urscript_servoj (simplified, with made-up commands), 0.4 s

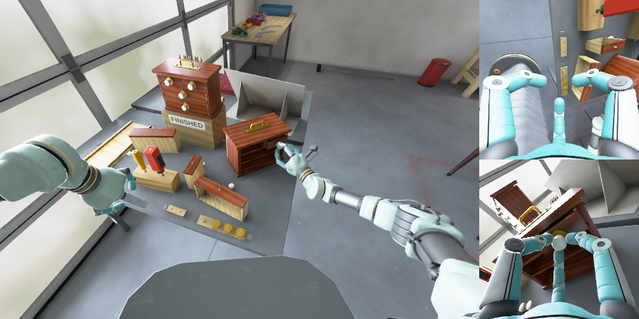R joints 44 39 -77 69 -86 -35 -34, 689 -224 941, 93 37 0, 15 -36 -92, 24, tips 0 -20 145, 18 11 146, -16 9 145. L joints 56 64 -54 137 106 -108 -77, 404 265 1050, 28 -14 -95, 96 7 28, 43, tips 0 30 133, 25 -15 132, -26 -15 133. Torso joints 475. Base. Head -4 47. Camera 105 -5 1511, 68 -5 -73, -7 -100 0
right: servoj([0.7622, 0.6791, -1.3491, 1.2118, -1.5023, -0.6174, -0.6012])
right: rq_move(213)
right: set_thumb([0.000, -0.020, 0.145])
right: set_index([0.018, 0.011, 0.146])
right: set_middle([-0.016, 0.009, 0.145])
left: servoj([0.9773, 1.1248, -0.9425, 2.3854, 1.8537, -1.8890, -1.3426])
left: rq_move(177)
left: set_thumb([0.000, 0.030, 0.133])
left: set_index([0.025, -0.015, 0.132])
left: set_middle([-0.026, -0.015, 0.133])
set_torso([0.475])
set_base([0.000, 0.000, 0.0000])
set_head([-0.0696, 0.8203])

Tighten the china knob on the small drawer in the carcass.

right: servoj([0.7737, 0.6803, -1.3675, 1.2074, -1.4994, -0.6238, -1.5488])
right: rq_move(199)
right: set_thumb([0.000, -0.023, 0.146])
right: set_index([0.021, 0.012, 0.147])
right: set_middle([-0.020, 0.012, 0.147])
left: rq_move(178)
left: set_index([0.025, -0.015, 0.133])
set_head([-0.0710, 0.8203])
